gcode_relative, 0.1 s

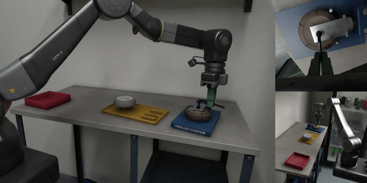R 505 -537 90, 0 -3 -100, 95 -32 1, 5. Base. Camera -221 -540 324, 89 36 -27, 38 -92 2

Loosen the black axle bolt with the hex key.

G91 G1 X2.7 Y-1.1 Z4.6 A0.1 B-0.3 C2.5 S0.0
